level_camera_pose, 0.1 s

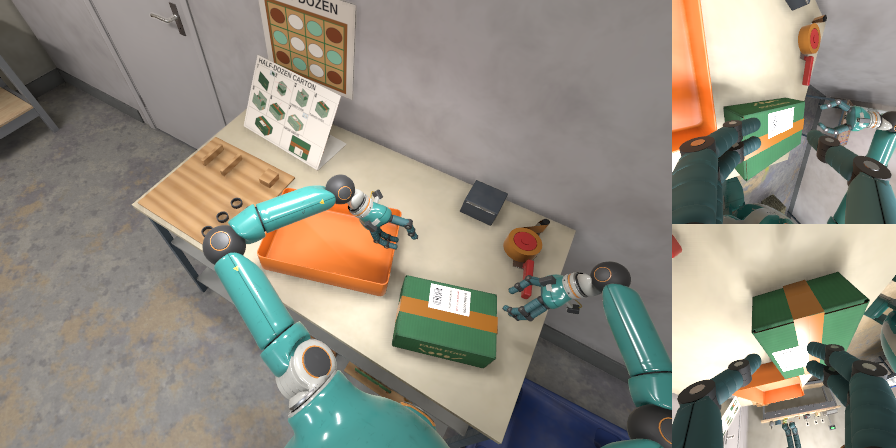R 464 940 397, -56 82 13, -40 -13 -91, 49, tips 0 -34 146, 12 33 147, -12 32 147. L 175 860 540, 72 67 -18, 65 -74 -16, 50, tips 0 34 145, 12 -34 147, -12 -33 147. Base. Camera 1117, 0 83 56, 100 1 0
R616735349444582513460487409049t500500500i500500500m500500500 L544715385572567482565426484050t500500500i500500500m500500500 B500500500

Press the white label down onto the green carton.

R624733347445582513460488409050t500499500
